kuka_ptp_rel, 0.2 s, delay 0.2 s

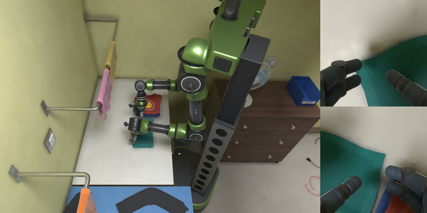R joints -33 11 81 35 -95 68, 450 90 870, 20 9 -98, 80 -59 12, 32, tips 0 -25 146, 12 24 146, -12 24 147. L joints 18 -18 108 37 -88 78, 373 254 846, 14 10 -99, 17 -98 -7, 31, tips 0 24 145, 12 -24 146, -12 -24 146. Torso joints 736. Base. Camera -116 949 2075, 28 -62 -73, -88 -46 5

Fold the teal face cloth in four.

R: PTP_REL {A1 -0.04, A2 2.28, A3 -5.44, A4 1.26, A5 4.02, A6 4.25}
R: GRIP(31.4)
L: PTP_REL {A1 0.69, A2 1.05, A3 -1.99, A4 0.71, A5 1.32, A6 3.46}
L: GRIP(31.5)
